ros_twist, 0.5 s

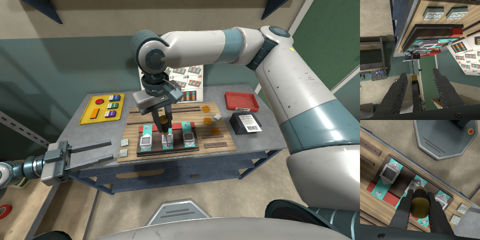R 415 20 216, 1 -2 -100, -42 91 -2, 29. L 374 239 155, 33 -91 -26, 94 34 0, 54. Base. Camera 131 -6 574, 65 -7 -75, -11 -99 0

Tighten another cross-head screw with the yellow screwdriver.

right_twist: {linear: {x: 0.000, y: -0.001, z: -0.012}, angular: {x: 0.00, y: 0.00, z: 0.61}}
right_gripper: {position: 0.020}
left_twist: {linear: {x: 0.000, y: 0.000, z: 0.000}, angular: {x: 0.00, y: 0.00, z: 0.00}}
left_gripper: {position: 0.054}
cmd_vel: {linear: {x: 0.000, y: 0.000}, angular: {z: 0.000}}
